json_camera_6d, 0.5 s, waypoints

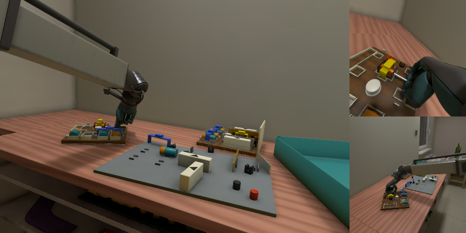R -232 52 881, -33 94 12, -19 -19 96, 0, tips 18 39 103, 20 54 103, 7 33 81, -8 30 74, -17 31 65. Base. Camera 244, 6 -98 -18
{"arm": {"position": [-0.232, 0.052, 0.881], "rotation": [-0.926, -0.293, -0.236, -0.186, -0.189, 0.964], "gripper": 0.000, "thumb": [0.018, 0.039, 0.103], "index": [0.020, 0.054, 0.103], "middle": [0.007, 0.033, 0.081], "ring": [-0.008, 0.030, 0.074], "little": [-0.017, 0.031, 0.065]}, "base": [0.000, 0.000, 0.000]}

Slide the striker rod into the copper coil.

{"arm": {"position": [-0.256, 0.049, 0.877], "rotation": [-0.926, -0.293, -0.236, -0.186, -0.189, 0.964], "gripper": 0.000, "thumb": [0.019, 0.046, 0.099], "index": [0.021, 0.049, 0.100], "middle": [0.007, 0.031, 0.073], "ring": [-0.008, 0.028, 0.066], "little": [-0.016, 0.031, 0.058]}, "base": [0.000, 0.000, 0.000]}
